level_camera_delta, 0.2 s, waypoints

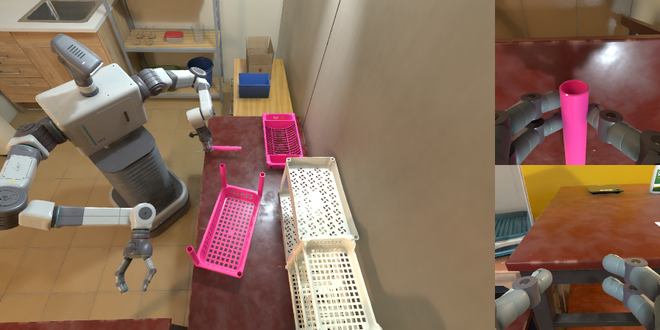R -350 883 138, 4 26 -96, -100 -1 -4, 46, tips 0 -32 145, 12 31 147, -12 31 147. L -182 1069 894, 25 97 -2, 5 0 100, 17, tips 0 15 144, 12 -20 146, -12 -19 147. Camera 1138, 2 81 58, 100 -3 0

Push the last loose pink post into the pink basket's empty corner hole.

R500501500t500500500i500500500m500500500 L505457479501518497485t500472484i500525490m500528487
